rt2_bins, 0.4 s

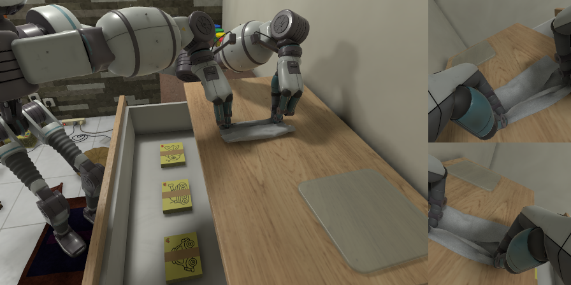R 811 218 971, 13 11 -99, 71 -70 2, 0, tips 20 53 154, 25 65 155, 9 54 89. L 922 330 969, -8 -12 -99, -71 71 -3, 0, tips 23 -48 152, 25 -67 154, 9 -56 79. Camera 1126 -306 1377, -44 65 -62, 83 56 1

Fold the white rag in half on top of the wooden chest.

0 128 128 131 128 128 128 254 128 129 127 128 127 127 128 128 124 128 128 130 128 128 128 255 128 128 128 128 128 128 128 128 128
